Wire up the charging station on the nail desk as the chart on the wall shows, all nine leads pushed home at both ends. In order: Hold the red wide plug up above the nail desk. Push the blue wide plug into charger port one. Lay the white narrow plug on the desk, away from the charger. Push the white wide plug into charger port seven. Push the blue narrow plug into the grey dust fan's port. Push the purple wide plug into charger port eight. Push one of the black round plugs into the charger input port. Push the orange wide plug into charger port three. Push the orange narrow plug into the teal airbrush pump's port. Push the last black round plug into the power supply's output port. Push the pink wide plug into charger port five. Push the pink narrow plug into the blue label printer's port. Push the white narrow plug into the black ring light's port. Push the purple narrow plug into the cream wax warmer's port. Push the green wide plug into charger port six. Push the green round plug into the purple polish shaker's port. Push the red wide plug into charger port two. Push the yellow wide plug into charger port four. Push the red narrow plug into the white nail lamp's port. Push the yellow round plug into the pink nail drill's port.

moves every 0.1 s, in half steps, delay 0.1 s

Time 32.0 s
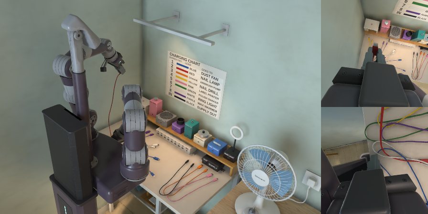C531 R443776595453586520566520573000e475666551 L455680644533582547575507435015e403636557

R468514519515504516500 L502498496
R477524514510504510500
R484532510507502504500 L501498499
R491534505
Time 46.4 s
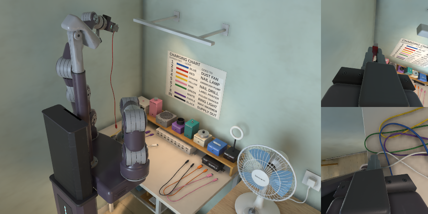C531 R434787601444577532566518573000e473681551 L446623657540542581587510452015e407637554

hold
hold
hold
hold
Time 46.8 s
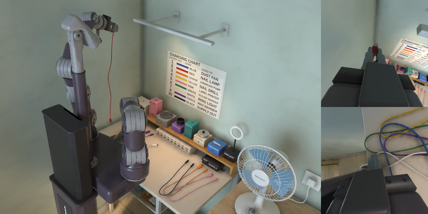C531 R434787601444577532566518573000e473681551 L446623657540542581587510452015e407637554

hold
hold
hold
hold
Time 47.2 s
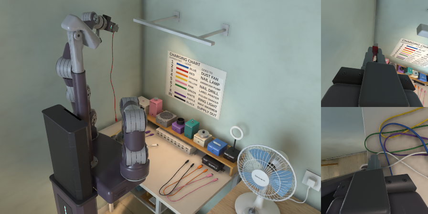C531 R434787601444577532566518573000e473681551 L446623657540542581587510452015e407637554

hold
hold
hold
hold
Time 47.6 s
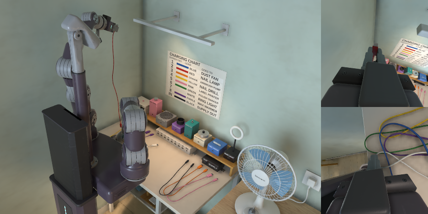C531 R434787601444577532566518573000e473681551 L446623657540542581587510452015e407637554

hold
hold
hold
hold
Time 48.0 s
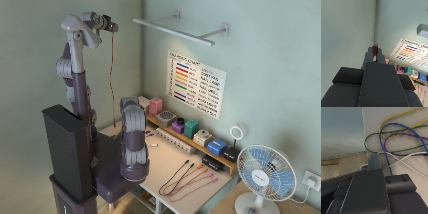C531 R434787601444577532566518573000e473681551 L446623657540542581587510452015e407637554

hold
hold
hold
hold
